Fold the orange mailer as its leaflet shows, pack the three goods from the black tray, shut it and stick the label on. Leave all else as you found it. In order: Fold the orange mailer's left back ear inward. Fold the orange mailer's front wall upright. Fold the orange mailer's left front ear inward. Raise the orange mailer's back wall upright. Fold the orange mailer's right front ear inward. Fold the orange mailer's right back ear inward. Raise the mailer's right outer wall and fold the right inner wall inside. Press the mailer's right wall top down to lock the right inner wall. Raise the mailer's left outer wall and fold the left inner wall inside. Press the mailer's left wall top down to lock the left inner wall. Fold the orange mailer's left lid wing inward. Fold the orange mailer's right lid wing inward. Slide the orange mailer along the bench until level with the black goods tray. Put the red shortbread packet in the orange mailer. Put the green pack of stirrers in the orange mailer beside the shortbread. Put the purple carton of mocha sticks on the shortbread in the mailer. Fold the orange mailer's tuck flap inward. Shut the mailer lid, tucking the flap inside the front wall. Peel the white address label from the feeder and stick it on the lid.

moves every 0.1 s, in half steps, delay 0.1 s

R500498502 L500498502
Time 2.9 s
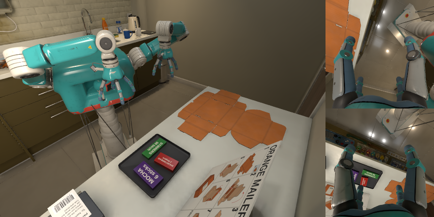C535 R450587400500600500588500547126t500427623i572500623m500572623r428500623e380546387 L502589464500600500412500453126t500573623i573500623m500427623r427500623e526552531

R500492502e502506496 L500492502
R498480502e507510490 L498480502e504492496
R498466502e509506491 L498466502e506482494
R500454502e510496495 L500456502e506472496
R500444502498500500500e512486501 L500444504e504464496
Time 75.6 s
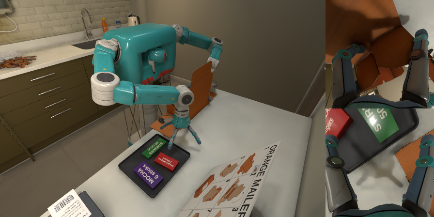C535 R516637385495600493551509585126t500405608i595500609m500595609r405500609e448566375 L549634472455578457576508435126t500590614i549500621m500418618r404500609e594583564

R439504562500514500500
R456508575500516500500
R480510585502522500500
R498512586504528498500 Li505500502m500505503
R518512578504532496500
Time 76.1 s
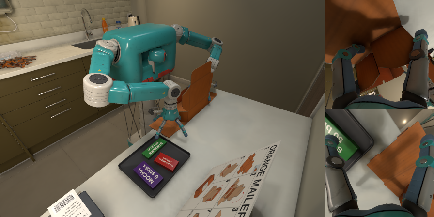C535 R505639404495600494565507575126t500405608i595500609m500594609r405500609e446570375 L549634472455578457576508435126t500589614i549500621m500418618r404500609e594583564

R533510565506534494500 Li506500501m500506503
R541508543507530492500m500503498 Lt500497502i509500500
R540504525507524492500 Lt500496503i512500500
R529502512504516494500m500503498 Li515500499
R516500503
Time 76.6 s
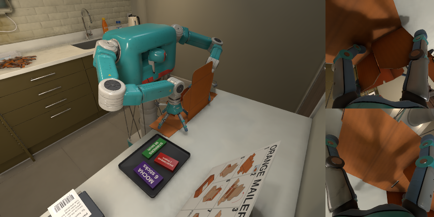C535 R514642417500600500583500556126t500405608i595500609m500595609r405500609e454576379 L549634472455578457576508435126t500589615i548500622m500421619r404500609e594583564

hold
R498496498 Li509500501m500504502
R482494495498492502500 Li511500500m500505502
R465492487496482506500m500500499 Li513500500m500506503
R454490467493472508500 Li516500499
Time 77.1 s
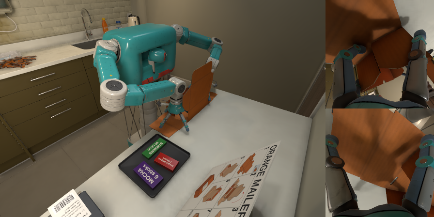C535 R513641416500600499581501558126t500405608i595500609m500597608r405500609e452574378 L549634472455578457576508436126t500588615i547500622m500422619r404500609e594583564

R456486443493466510500 Li517500498
R470484420493462508500m500500499 Lm500505502
R486484413496466504500m500501499
R496488442498480502500
R500494478
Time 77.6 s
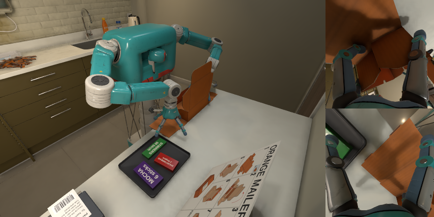C535 R505638398495600493560508579126t500405608i595500609m500593610r405500609e443567374 L549634472455578457576508436126t500588615i548500622m500424620r404500609e594583564

R500498498500498500500
hold
hold
R494494504500498496500t500502502i497500502m500495503r504500503
R487490507503496492500t500510508i489500508m500488509r512500509e480488497
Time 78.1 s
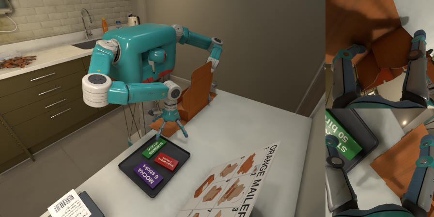C535 R505638397495600493559508581126t500405608i595500609m500593610r405500609e442567374 L549634472455578457576508436126t500588615i548500622m500424620r404500609e594583564

R479486512505494486500i489500507m500488508r512500508
R469484516507492481500t500510507i490500506m500490506r509500506
R462484521512490477500t500514508i491500505m500486507r509500505
R460482523512488475500t500513507i488500507r513500506
R460486523510488475500t500511505i489500506m500490504r513500505
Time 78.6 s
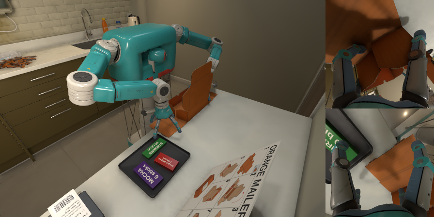C535 R498634401512599501553493585126t500422620i581500618m500576620r420500619e425563373 L549634472455578457576508436126t500588615i548500622m500424620r404500609e594583564

R458490523512488475500t500507502i490500504m500490502r510500503
R458492523512488475500t500505501i490500502m500486501r511500502
R458496523510490477500t500504500i486500501m500488500r514500501
R458498523512490477500t500504500i488500500m500489500r513500500
R458500523512488475500t500509500i489500500m500489500r511500500
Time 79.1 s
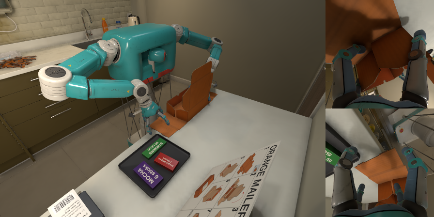C535 R487633408534593513539473588112t500433623i562500624m500558623r440500624e403558376 L549634472455578457576508436126t500588615i548500622m500424620r404500609e594583564

R458502525512488475500t500509500i489500500m500488500r511500500
R458506525512488475500t500509500i489500500m500490500r511500500
R458508525512488475500t500508500i489500500m500495500r505500500
R460508525510488477500t500509500i496500500m500497500r505500500
R466508522510490479500t500509500i496500500
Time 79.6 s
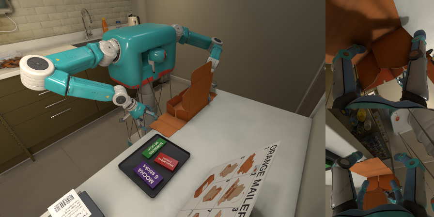C535 R476634415552581528521457588085t500447624i546500623m500545623r453500623e389552383 L549634472455578457576508436126t500588615i548500622m500424620r404500609e594583564

R470508520509490481500t500500499i495500500m500495500r504500500
R471508516507492482500t500498500i499500500m500499500r501500500
R471508516505494484500t500503500i499500500
R471510518505494486500i501500500
R473510516503496490500t500505500
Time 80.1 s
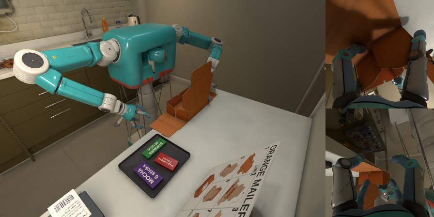C535 R468637420562569537507448585077t500452623i543500623m500543623r456500623e383551387 L549634472455578457576508436126t500588615i548500622m500424620r404500609e594583564

R477508514t500506500i490500499m500491499r510500499
R483504511t500502500i500500499m500501500r500500499
Ri502500500m500502500r498500500
hold
Rt500499500
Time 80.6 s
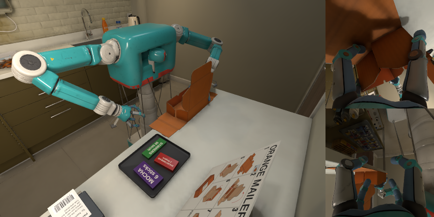C535 R463639422564567538504447585072t500457623i542500623m500542623r458500623e380551389 L549634472455578457576508436126t500588615i548500622m500424620r404500609e594583564

hold
R502512500502500496500
R506538498507500488500
R506556498511500483500
R508560497511500481500
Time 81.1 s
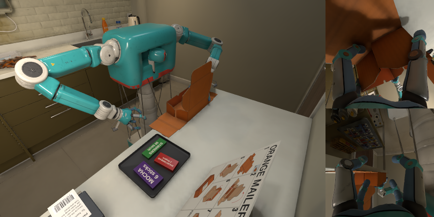C535 R465646422568560542500443582074t500456623i543500623m500543623r456500623e377564391 L549634472455578457576508436126t500588615i548500622m500424620r404500609e594583564

R512558495509500481500
R521552488509500485500e485600539
R538528469e507574519
R547498459e523536494
R534460472496494504500e518488479
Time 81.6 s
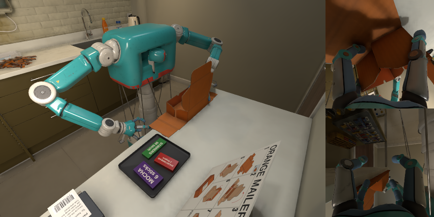C535 R473655416574550546494438578074t500456623i543500623m500543623r456500623e376585397 L549634472455578457576508436126t500588615i548500622m500424620r404500609e594583564

R515434493493486508500
R510420503491478511500
R518418507491472513500
R531420512489468513500
R541428515491468509500
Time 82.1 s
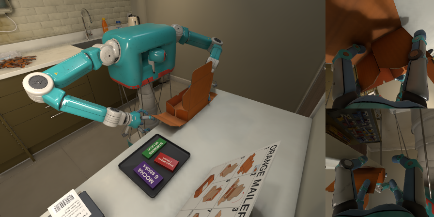C535 R478636417558560555483443581074t500456623i544500623m500543623r457500623e383569387 L549634472455578457576508436126t500588615i548500622m500422619r404500609e594583564

R549446512498474502500 Li507500501m500506503
R552464506504480498500 Li508500501m500508504
R554470502506482496500r498500500 Li509500501m500507503
R558472504509486493500 Li511500500
R573476510513494489500e559546486 Li513500499
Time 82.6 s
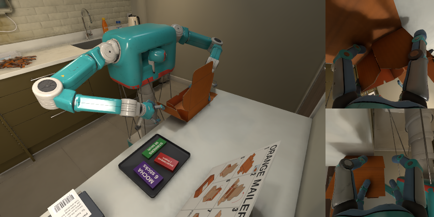C535 R492626419547558567467442574074t500456623i544500623m500543623r457500623e397577381 L549634472455578457576508436126t500588615i547500622m500424621r404500609e594583564

R583482514519504485500e557552492 Li516500499
R570492523521514484500r497500500
R546500528519518485500
R521500516511512491500r497500500
hold
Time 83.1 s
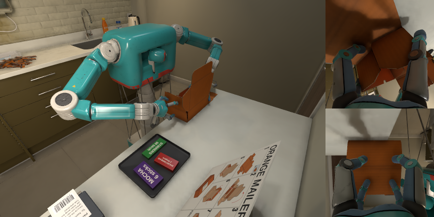C535 R507624424559541570465435567074t500456623i544500623m500543623r456500623e405589382 L549634472455578457576508436126t500588615i548500622m500424621r404500609e594583564

hold
R517496519498500502500
R533494539494500506500
R531496536485500513500
R520498526478500520500
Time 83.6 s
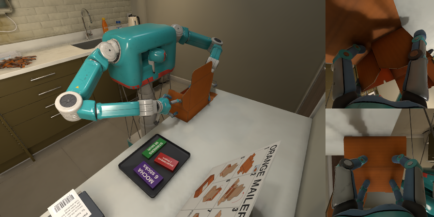C535 R513623430557547567468437571074t500456623i544500623m500543623r456500623e412587379 L549634472455578457576508436126t500588615i548500622m500424621r404500609e594583564

R513500517476500522500e554444472
R511500515474500522500r498500501e554450478
R509500511472500524500e555458484
R507502511472500526500m500501500e561466489
R505504508472500524500e561472493
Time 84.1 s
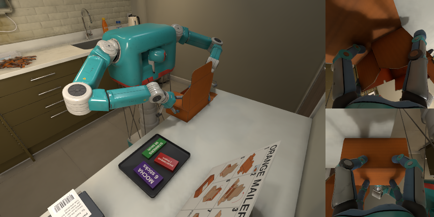C535 R515624433545572553480450584074t500456623i544500623m500543623r455500623e427574374 L549634472455578457576508436126t500588615i548500622m500424621r404500609e594583564

R506504506474500522500r501500500
R504504506474500522500
R504506506474500524500
R506506506474498522500r501500500
R506506506476500522500
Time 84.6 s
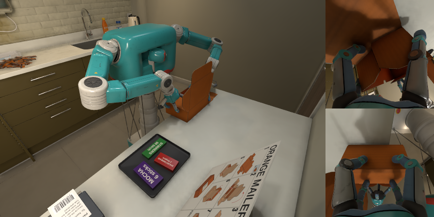C535 R516626434529590533488469594074t500456623i544500623m500544623r455500623e443569374 L549634472455578457576508436126t500588615i548500622m500424621r404500609e594583564

R504510506476500522500
R504512504474500522500r501500501
R502514504474500522500
R502516504474500522500
R502518504478500520500r502500500
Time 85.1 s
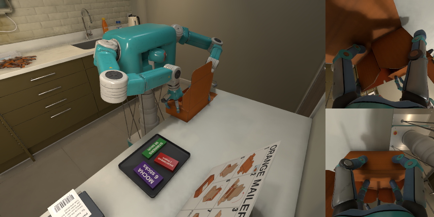C535 R517629435511599511493490599075t500456623i544500623m500544623r455500624e460566379 L549634472455578457576508435126t500588615i548500622m500424620r404500609e594583564

R502518504483500519500
R500518502487500513500m500499501
R498518502491500509500
R498510500
Rm500500499
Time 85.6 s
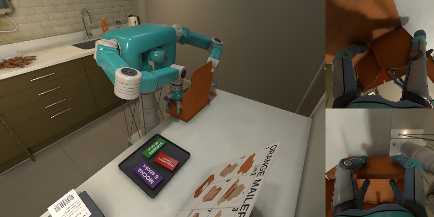C535 R517633435500600500493500600074t500456623i544500623m500544624r456500623e468566383 L549634472455578457576508435126t500588615i548500622m500424620r404500609e594583564

hold
hold
R490500499496500496500t500505500i495500500m500495500r500500499 L502500504t500498501i503500501m500503501
R482500499495500492500 L505492508t500501500i500500501m500500501
R478500500495500490500t500505500i495500500m500500501 L515482517t500502499i501500500m500498500r498500499
R478500502495500490500t500505500i495500500 L520476528t500503498i502500499m500496499r496500497
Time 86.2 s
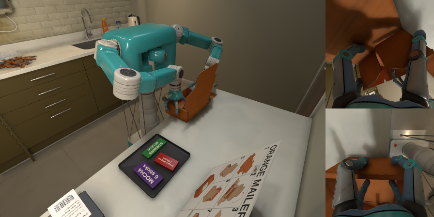C535 R514633435505600498493503600067t500461623i539500623m500541623r457500623e466566382 L550632474455578458576509435126t500588616i549500623m500423621r404500608e595582566

R476500502495500492500t500501500i495500500m500502500r500500501 L519474538t500506495i506500499m500494497r495500495
R478500502497500492500t500499500i495500500 L509474545t500509492i514500501m500489493r498500498
R486498501i495500500 L490472547t500509492i520500501m500486490r501500501
R494498502498498498500t500502500i498500500m500498500r502500500 L475470544t500505495i524500497m500490492r503500502
Rt500513497i484500495m500482497r517500497 L480480529t500501498i525500490r505500503
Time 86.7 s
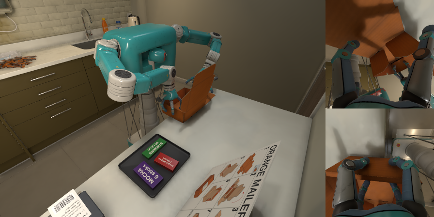C535 R510634435511599495493506600069t500462624i535500624m500544623r457500623e463566380 L550625485455578458576509435126t500599606i571500623m500410612r403500607e594575578

Rt500523492i470500487m500468490r532500490 Lt500498500i521500488m500498498r506500503
Rt500527488i463500480m500460484r537500484 Lt500496503r503500501
R500498500t500517492i474500485m500471487r525500488 Lt500494504
Rt500514495i477500487m500478489r520500490
Rt500511496r518500492
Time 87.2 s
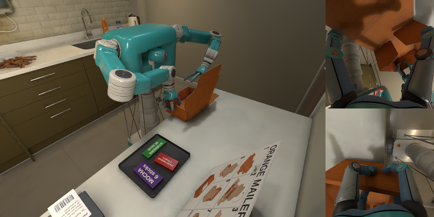C535 R510634435512599495493506600020t500485616i515500617m500519618r483500616e463566380 L549625486454578458576509435126t500593610i591500611m500409611r409500611e594574578

hold
Rt500511494i477500485r518500490 L498496502t500496503i496500503m500504503r504500502
Rm500479488 L496490502502498500500t500495504i495500504m500505504r505500503
L496482500502494498500r504500503
L492472497506490498500t500496504i495500504m500505504r505500504
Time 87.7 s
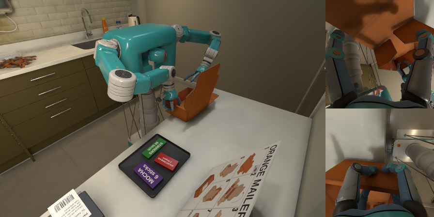C535 R510634435512599495493506600019t500486617i514500619m500518619r484500618e463566380 L549623486456579458577509437126t500588613i587500614m500413614r413500614e594573578

L486462497508486501500t500496503i494500504m500507504r505500503
L483458491510484501500t500494504i493500504m500507504r505500504
L479458486510484499500t500494504i493500504m500506504r505500503
L477462480510484499500t500495503i495500503m500504503r504500503e511482455
L476468474510482501500t500496503i496500503m500504503r505500504
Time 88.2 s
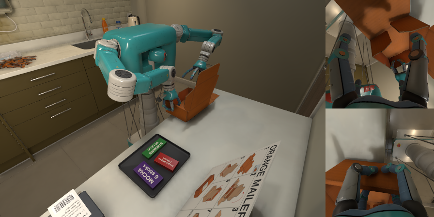C535 R510634435512599495493506600018t500487617i513500618m500518619r484500618e463566380 L545613483462583459585515449126t500580619i578500620m500421620r419500618e597568571

L474476468512482501500t500496502i496500502m500506503r505500503
L474486466512484499500t500496502i495500503m500507503r507500504
Ri479500485m500481488 L475492462510484499500t500496502i494500502m500507502r509500503
L477496460510482501500i495500501
Ri480500486 L479500460510482501500t500497501i496500500m500506500
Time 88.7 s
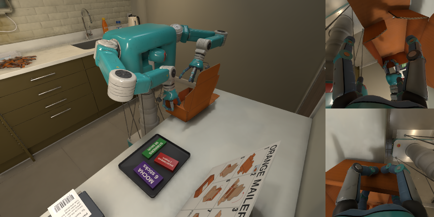C535 R510634435511599495493506600016t500488617i512500618m500517618r485500617e463566380 L538610474467587463592520466126t500574622i571500623m500430623r429500623e598569552

L481502458510484499500t500496501i495500500m500505500r505500500
L481502458510484499500t500496501i495500500m500505500
Rm500482489 L483502457510484499500t500495500i495500500m500505500r504500499
L485502457510484501500t500495500i495500500m500505500r504500500
L487502457510482501500t500496500i495500500m500505500r504500500
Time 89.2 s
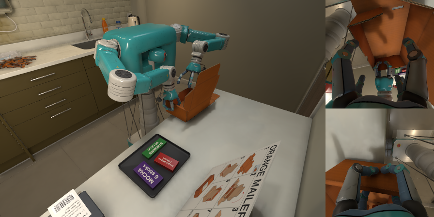C535 R510634435511599495493506600015t500488617i512500618m500516618r486500617e463566380 L534612462473591468596522482116t500567623i563500623m500438623r436500623e595570535

L489502457510482499500t500496500i496500500m500505500r505500500
L489502457510484499500t500496500i495500500m500505500e480490446
L489504457510484499500t500496500i495500500m500505500r505500500
L489504455510484501500t500496500i495500500m500505500r505500500
L491504453508488501500t500496500i495500500m500505500r505500500
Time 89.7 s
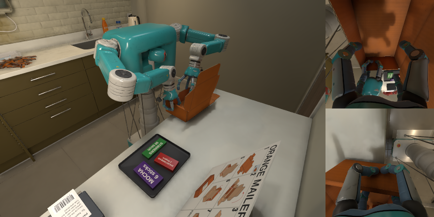C535 R510634435511599495493506600014t500489616i511500618m500516618r486500617e463566381 L532613450478594474597523500102t500560623i556500623m500445623r443500623e590568520

L491502453506492500500t500496500i495500500m500505500r505500500
L491504453502494500500t500496500i495500500m500505500r505500500
L493504455t500496500i495500500m500505500r505500500
L494502467t500496500i495500500m500505500r505500500
L496502480t500495500i495500500m500505500r505500500
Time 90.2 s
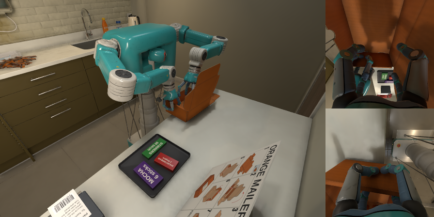C535 R510634435511599495493506600014t500489616i511500618m500516618r486500617e463566380 L530615438479594475597523505087t500554623i549500623m500454623r450500623e584568510

L497500492t500495500i495500500m500505500r505500500
Lt500495500i495500500m500505500r505500500
Lt500496500i495500500m500505500r505500500
Lt500496500i495500500m500505500r505500500
Lt500496500i495500500m500505500r505500500
Lt500495500i495500500m500505500r505500500
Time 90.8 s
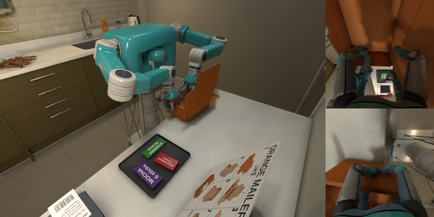C535 R510634435511599495493506600014t500489616i511500618m500516618r486500617e463566380 L530615436479594475597523505072t500546623i541500623m500461623r458500623e583569509

Lt500495500i495500500m500505500r505500500
Lt500495500i495500500m500505500r505500500
Rm500483490 Lt500495500i495500500m500505500r505500500
Lt500495500i495500500m500505500r505500500
Lt500495500i495500500m500505500r505500500
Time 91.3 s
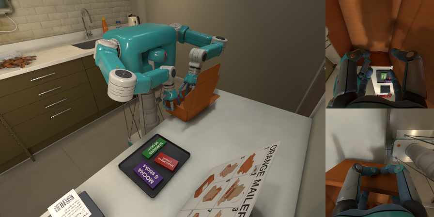C535 R510634435511599495493506600014t500489616i511500618m500516618r486500617e463566381 L530615436479594475597523505057t500539623i534500623m500468623r465500623e583569509

Lt500495500i495500500m500505500r505500500
Lt500494500i495500500m500505500r505500500
Lt500494500i495500500m500505500r505500500
Rt500508496 Lt500494500i495500500m500505500r505500500
Lt500494500i495500500m500505500r505500500
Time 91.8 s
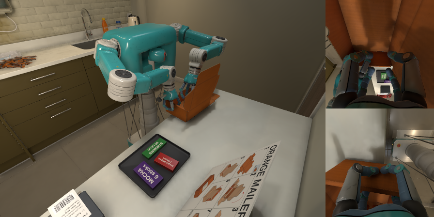C535 R510634435511599495493506600014t500489616i511500618m500516618r486500617e463566381 L530615436479594475597523505041t500530623i527500623m500476623r472500623e583569509

Lt500494500i495500500m500505500r505500500
Rt500508495 Lt500494500i495500500m500505500r505500500
Lt500494500i495500500m500505500r505500500
Lt500494500i495500500m500505500r505500500
Lt500494500i494500500m500506500r505500500
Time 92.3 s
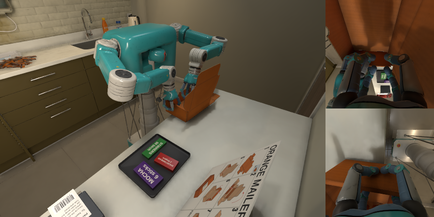C535 R510634435511599495493506600014t500489617i511500618m500516618r486500617e463566380 L530615436479594475597523505025t500521623i520500623m500482623r479500623e583569509

Lt500494500i494500500m500506500r505500500
Lt500494500i494500500m500506500r506500500
Lt500494500i494500500m500506500r506500500
Lt500494500i494500500m500506500r506500500
Lt500494499i494500499m500506499r506500499
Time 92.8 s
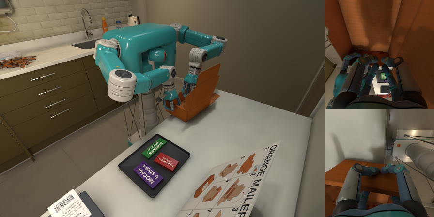C535 R510634435511599495493506600014t500489617i511500618m500516618r486500617e463566380 L530615436479594475597523505008t500511624i512500624m500491624r486500624e583569509

Lt500494499i494500499m500506499r506500499
L491498487500506500500t500495500i494500500r506500500
L481502464500514500500t500495500i494500499
L471506454500512500500r507500499
L467510459500506498500t500494497i491500495m500509496r508500496
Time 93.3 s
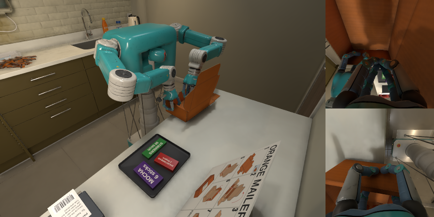C535 R510634435511599495493506600014t500489617i511500618m500516618r486500617e463566381 L527616431477594476597524499000t500506625i508500625m500493625r491500625e578569504

L472512474i490500496
L479514482m500508496r508500496
L489516491t500494496i490500495m500509495r508500495
Rt500508494 L496518498t500494497r508500496
R500498502 L498518502
